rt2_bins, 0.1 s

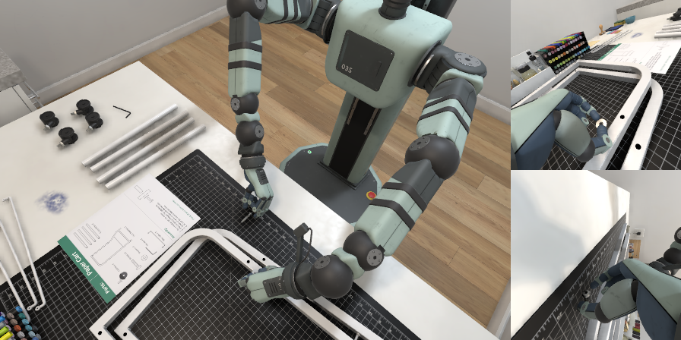R 582 27 18, 57 1 -82, 0 100 1, 15, tips 13 20 104, 12 59 105, 5 37 62, -9 34 55. L 703 156 51, -17 -45 -88, -93 36 -1, 5, tips 15 -25 91, 15 -49 92, 5 -37 56, -9 -35 50. Camera 857 284 724, -43 -39 -81, -70 72 3

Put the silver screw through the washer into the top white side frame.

0 130 129 127 128 128 128 206 128 128 128 128 128 128 128 128 128 128 128 128 128 128 128 128 128 128 255 128 128 128 128 128 128 128 128 128 128 128 128
